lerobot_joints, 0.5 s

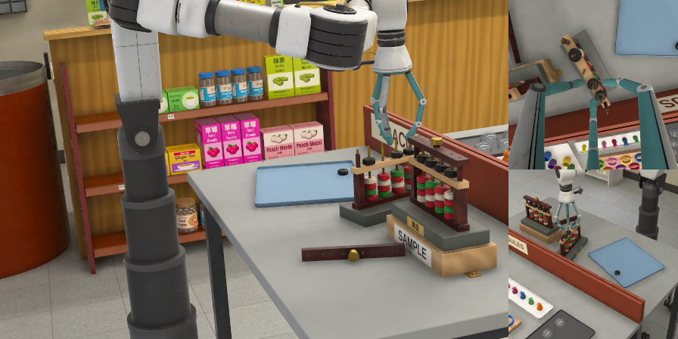R joints 74 38 -80 110 78 -94 21, 550 -121 1019, 0 0 -100, 66 75 0, 42, tips 0 -27 199, 23 14 200, -25 14 200. Torso joints 485. Base. Camera -76 -1769 1468, 18 95 -28, 98 -20 -8
{"j1.pos": 74.2, "j2.pos": 38.4, "j3.pos": -79.9, "j4.pos": 109.8, "j5.pos": 78.0, "j6.pos": -94.4, "j7.pos": 21.3, "grip.pos": 24, "thumb_x.pos": 0.0, "thumb_y.pos": -27.0, "thumb_z.pos": 199.0, "index_x.pos": 23.4, "index_y.pos": 14.0, "index_z.pos": 199.6, "middle_x.pos": -24.5, "middle_y.pos": 14.3, "middle_z.pos": 199.6, "t1.pos": 484.7, "forward.pos": 0.0, "left.pos": 0.0, "turn_left.pos": 0.0}

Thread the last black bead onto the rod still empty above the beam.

{"j1.pos": 77.0, "j2.pos": 27.4, "j3.pos": -80.4, "j4.pos": 107.2, "j5.pos": 79.7, "j6.pos": -97.2, "j7.pos": 22.4, "grip.pos": 24, "thumb_x.pos": 0.0, "thumb_y.pos": -27.0, "thumb_z.pos": 199.0, "index_x.pos": 23.6, "index_y.pos": 14.1, "index_z.pos": 199.5, "middle_x.pos": -24.8, "middle_y.pos": 14.4, "middle_z.pos": 199.6, "t1.pos": 484.8, "forward.pos": 0.1, "left.pos": -0.2, "turn_left.pos": 0.0}
